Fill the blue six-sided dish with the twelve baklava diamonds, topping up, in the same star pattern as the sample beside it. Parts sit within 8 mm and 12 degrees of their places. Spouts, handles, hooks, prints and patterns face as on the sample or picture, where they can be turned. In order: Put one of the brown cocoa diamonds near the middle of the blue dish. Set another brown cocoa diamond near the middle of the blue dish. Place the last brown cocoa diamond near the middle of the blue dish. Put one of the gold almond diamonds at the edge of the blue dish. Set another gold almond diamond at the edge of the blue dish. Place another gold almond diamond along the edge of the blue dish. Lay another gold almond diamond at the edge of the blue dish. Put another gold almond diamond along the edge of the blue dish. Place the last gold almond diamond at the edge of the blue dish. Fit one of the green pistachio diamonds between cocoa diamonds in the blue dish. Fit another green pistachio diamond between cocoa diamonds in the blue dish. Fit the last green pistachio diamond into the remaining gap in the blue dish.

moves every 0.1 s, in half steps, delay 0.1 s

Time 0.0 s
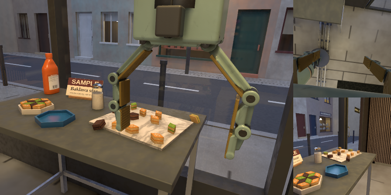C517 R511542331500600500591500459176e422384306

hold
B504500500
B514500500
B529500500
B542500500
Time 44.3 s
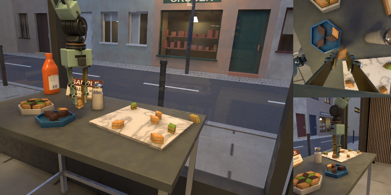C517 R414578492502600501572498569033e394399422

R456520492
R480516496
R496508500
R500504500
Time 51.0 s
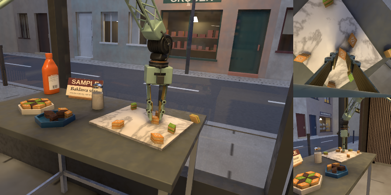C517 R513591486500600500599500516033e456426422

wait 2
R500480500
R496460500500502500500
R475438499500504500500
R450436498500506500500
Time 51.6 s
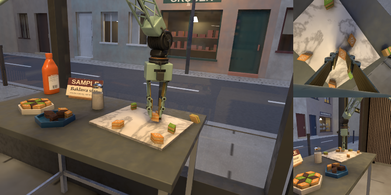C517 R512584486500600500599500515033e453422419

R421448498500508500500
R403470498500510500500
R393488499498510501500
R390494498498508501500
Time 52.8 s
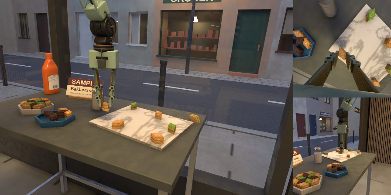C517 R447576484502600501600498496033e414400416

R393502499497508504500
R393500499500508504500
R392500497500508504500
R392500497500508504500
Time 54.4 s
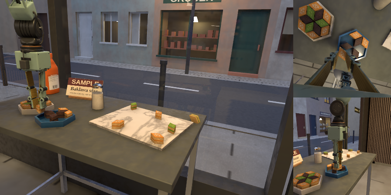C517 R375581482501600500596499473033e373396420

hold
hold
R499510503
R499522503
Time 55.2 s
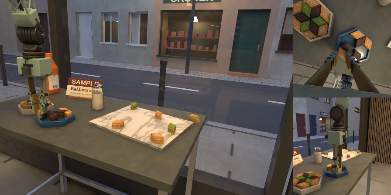C517 R375590482500600500596500473033e374401427

R500512500
R500508500
R500504500
hold
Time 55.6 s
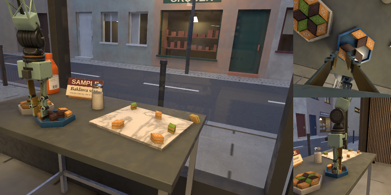C517 R375591482500600500596500473033e374402428

hold
R500502500500500500505
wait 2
R500500500
hold
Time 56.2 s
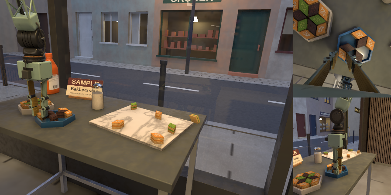C517 R375592482500600500596500473038e374402428

hold
R500480500
R506460499
R535446494500504500500
R565450493498506501507
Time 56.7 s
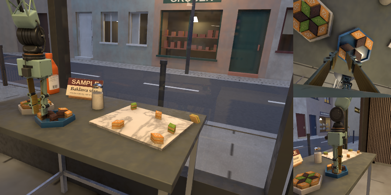C517 R376586482500600501596500473038e375398423

R592466489498506501500
R604480485500506500500
R608492485499506498500
R610496484499506498500
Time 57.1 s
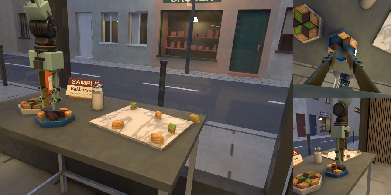C517 R395580480499600501595501468045e388395417

R611500486498506496500
R612502483498506496500
R611502486498506496500
R609502487500506496500
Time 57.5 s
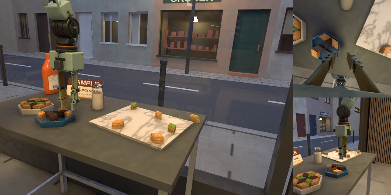C517 R418579477498600500593502464045e402396415

R610502484
R610502484500504496500
R613502485498506496500
R611502486497508495500
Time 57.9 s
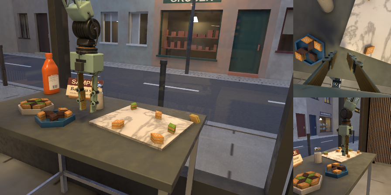C517 R440579474498600501592502461045e415398413

R611506486499506494500
R607510486500506496500
R594516488500506496500
R573520491500506496500
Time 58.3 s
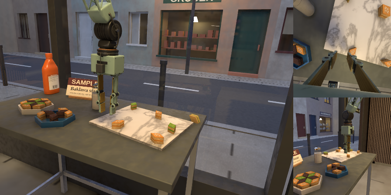C517 R463580471498600500590502457045e427402411

R541522493498506496500
R521518498500506496500
R504510500
hold
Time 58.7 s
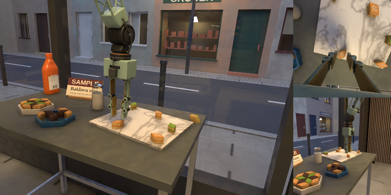C517 R471584470499600500588501453045e432404413

hold
hold
R501514502
R501528502
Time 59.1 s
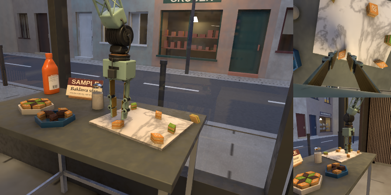C517 R471584470500600501588500453045e431405413

R501534502
R500526500
R500514500
R500508500
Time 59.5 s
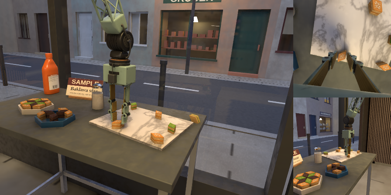C517 R471590470500600500588500453045e434408416

R500504500
R500502500500500500488
hold
hold
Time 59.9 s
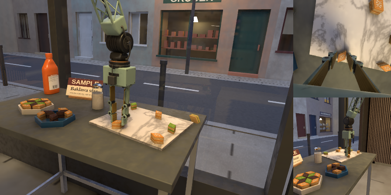C517 R471591470500600500588500453040e434408417

hold
hold
hold
R500480500
R494460501
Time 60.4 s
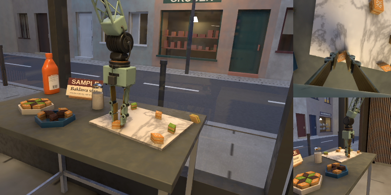C517 R471591470500600500588500453033e433407416

R470440508500498500500
R447438519500496500500
R420452528497494499500
R405470533498494501500
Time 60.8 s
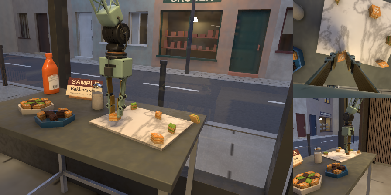C517 R464579472500600501589500455033e423400412

R395488535498494501500
R395494535499494503500
R395498535499494503500
R395500535502494504500
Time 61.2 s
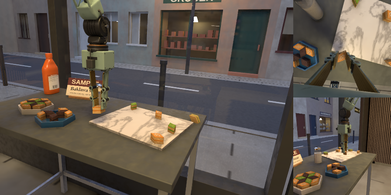C517 R442576480501600500591498458033e410398415

R394500534502494504500
R393500536502494504500
R394502538500494504500
R393502536500494504500
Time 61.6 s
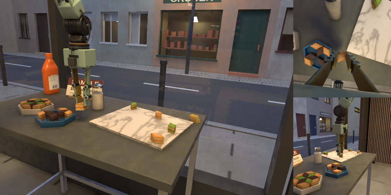C517 R423576486502600500592498462033e400397418

R395502535500494504500
R393504536502494504500
R395506535502494504500
R397510535502494504500
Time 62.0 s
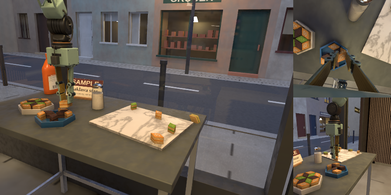C517 R398577494502600500594498466033e384399424

R410516530500494504500
R431520522500494504500
R460520515502494504500
R482516509
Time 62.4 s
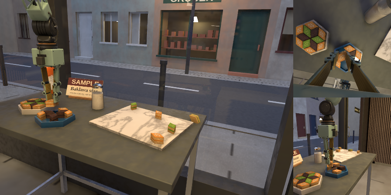C517 R381580500502600499596498471033e376402429

R495510503502498504500
R500504500
hold
hold
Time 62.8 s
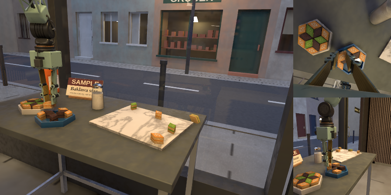C517 R380581500501600500596499472033e376403429

hold
R500510500
R501520502
R501534502
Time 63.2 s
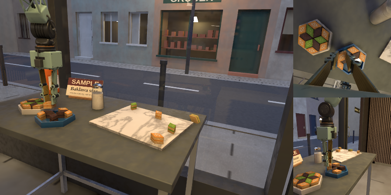C517 R380583500500600500596500472033e377404431

R500540500
R501536497
R500524500
R500512500
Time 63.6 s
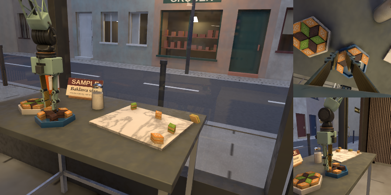C517 R380590500500600500596500472033e377407435

R500508500
hold
R499502498
R500502500
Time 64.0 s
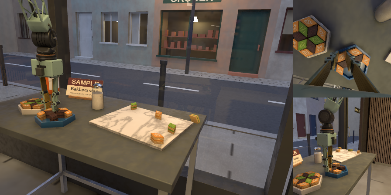C517 R380591500500600500596500472033e377408436

hold
R500500500501500502505
hold
R500500500500500500500
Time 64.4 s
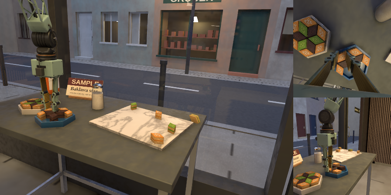C517 R380592500500600500596500472034e377408436

hold
hold
hold
R500480500
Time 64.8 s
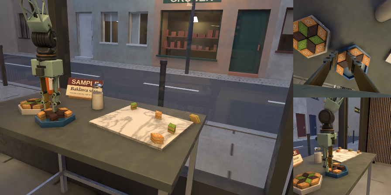C517 R380592500500600500596500472038e377408436

R506462499
R534448501500498500500
R566450503500496500507
R596462505
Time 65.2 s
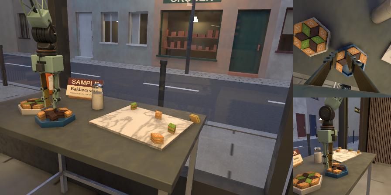C517 R384584500500600501596500473038e381403430

R611478504498498501500
R617492503498496501500
R618498505499496498500
R617498503
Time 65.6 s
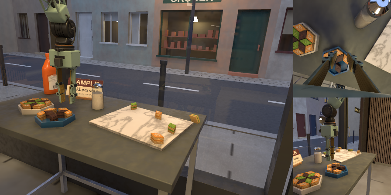C517 R407579501498600500597502476045e395404428

R618502505500496496500
R618502505
R617502503501496497500
R617500503
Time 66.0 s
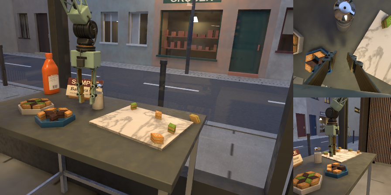C517 R432579502498600500597502478045e409407428

R620502504500498496500
R616502506500496496500
R616502506
R617500503500496496500
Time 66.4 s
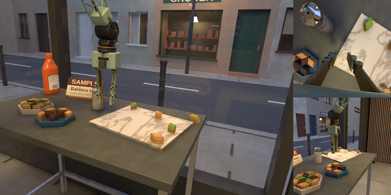C517 R456579503498600499598502480045e423412428

R617502503
R618502505502498495500
R618502505503498496500
R618502505501496497500
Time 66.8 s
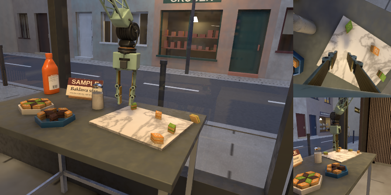C517 R481579504498600500598502482045e436419428

R617502503500496496500
R618506505502496495500
R612510506
R596518505500496496500
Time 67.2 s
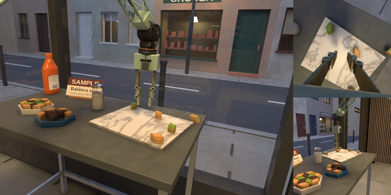C517 R505580505498600500599502485045e450428429

R573522504
R543520501502496495500
R519516502
R504510503503498496500
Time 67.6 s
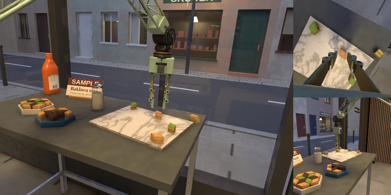C517 R519584505499600499599501488045e457435430

hold
R500500500
hold
hold
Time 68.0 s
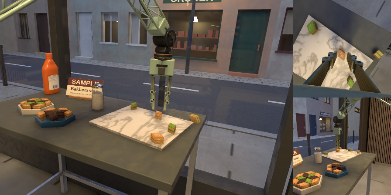C517 R519584506500600500599500488045e456435430

hold
R498514501
R498528501
R500534500
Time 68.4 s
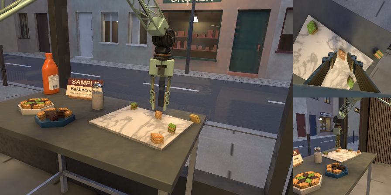C517 R519587506500600500599500488045e457436431

R500526500
R500516500
R500510500
hold
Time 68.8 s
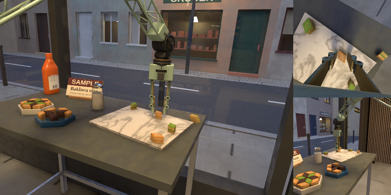C517 R519591506500600500599500488045e458438432

hold
R500500500500500500487
hold
hold
hold
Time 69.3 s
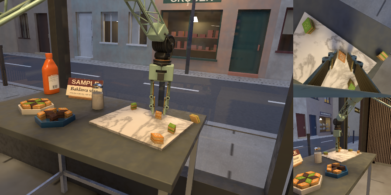C517 R519591506500600500599500488036e458438432

hold
hold
R500480500
R495460498
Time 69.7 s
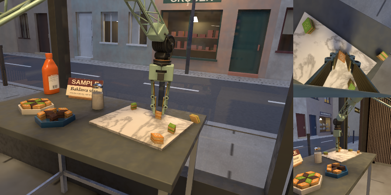C517 R519590506500600500599500488033e457437432

R472440493500512500500
R443438488500524500500
R415448481498528501500
R402466476498528501500
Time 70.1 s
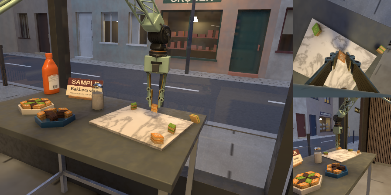C517 R509578503500600501597500475033e449426427

R394486474498530501500
R391494473498530501500
R389498474497530504500
R392500475497528504500
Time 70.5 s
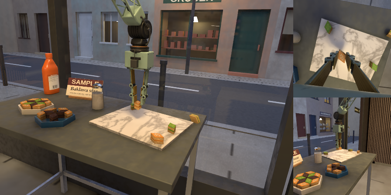C517 R486576498502600501589499454033e435414423

R391500473497528504500
R391498473497530504500
R391500473498530505500
R392500475498528505500
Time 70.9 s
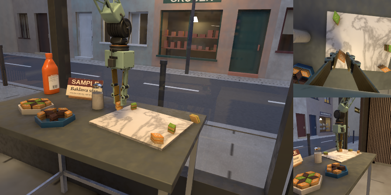C517 R464576492502600501577499436033e423406420

R391500473497528504500
R391500473497530504500
R392500475499530503500
R392500475500528504500
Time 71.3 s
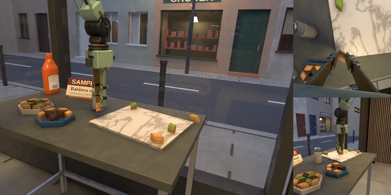C517 R441576486502600501562499421033e410400418

R391500473498528505500
R391502473498530505500
R392506475497530504500
R395508475499530503500
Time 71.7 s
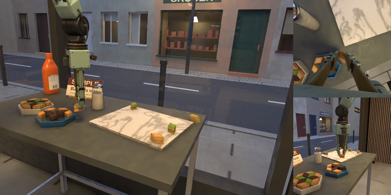C517 R418577481502600501543500410033e398395415

R409516477498528505500
R430520483498526505500
R458520491498520505500
R480516496499512503500
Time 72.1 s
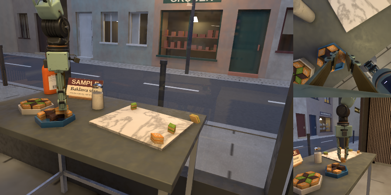C517 R403580477501600500526500403033e390395417

R496508500
hold
hold
hold
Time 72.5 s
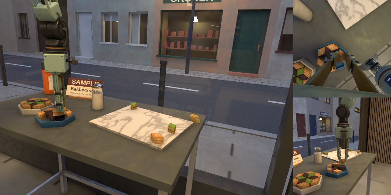C517 R403581477501600500524500403033e390395417

R500510500
R500522500
R500536500
R500540500
